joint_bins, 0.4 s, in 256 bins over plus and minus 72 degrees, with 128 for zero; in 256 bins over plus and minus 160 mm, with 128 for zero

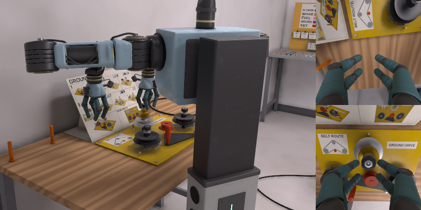R joints 82 10 -95 83 82 -82 132, 458 26 142, 0 0 -100, 51 -86 0, 39, tips 18 -27 131, 19 28 131, -19 26 131, -19 -26 131. L joints 90 85 -103 133 -99 81 -108, 341 301 166, 0 0 -100, -92 -39 0, 28, tips 19 22 131, 19 -22 131, -19 -22 131, -19 21 131. Torso joints 780. Base. Camera -892 616 608, 86 -41 -30, -42 -91 2

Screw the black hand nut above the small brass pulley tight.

130 128 126 125 131 130 59 87 128 128 128 128 128 128 128 128 128 128 128 128 128 128 128 128 128 128 128 64 128 128 128 128 128 128 128 128 128 128 128 128 128 128 128 128
